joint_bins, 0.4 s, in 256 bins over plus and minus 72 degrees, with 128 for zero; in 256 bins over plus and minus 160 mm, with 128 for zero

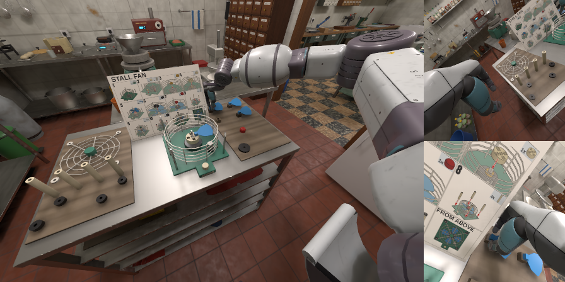R joints 134 61 -115 90 -113 48 -130, 858 -446 52, 0 0 -100, 99 -15 0, 12, tips 21 36 153, 23 81 155, 9 54 93. L joints 90 85 -35 116 93 -74 9, 620 439 284, 1 -1 -100, -93 38 -1, 18, tips 21 -31 153, 23 -84 155, 9 -54 93. Torso joints 363. Base. Head -33 45. Camera 226 -44 496, 60 -39 -70, -54 -84 0

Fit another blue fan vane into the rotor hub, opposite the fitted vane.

128 128 128 128 128 128 128 15 127 128 128 128 126 127 128 128 128 128 128 128 128 128 128 128 38 128 128 128 128 128 128 128 128 128 128 128 128 128 128 128
